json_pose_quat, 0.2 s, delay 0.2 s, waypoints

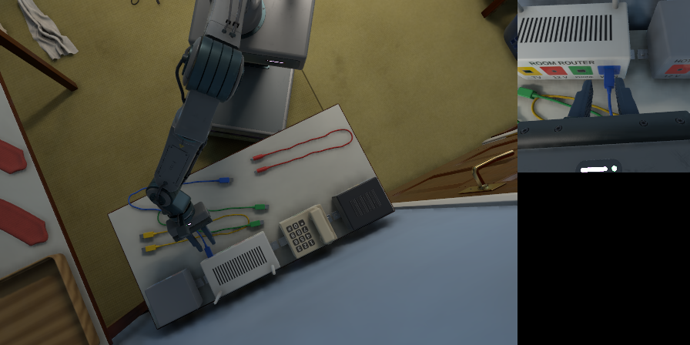R 733 16 920, 59 46 -67, 63 -78 2, 30. Camera 629 156 1938, -12 -2 -99, -15 99 0
{"arm": {"position": [0.733, 0.016, 0.920], "rotation": [0.129, -0.861, -0.306, -0.386], "gripper": 0.030}}

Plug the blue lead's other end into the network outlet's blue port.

{"arm": {"position": [0.675, 0.011, 0.944], "rotation": [0.193, -0.802, -0.437, -0.359], "gripper": 0.033}}
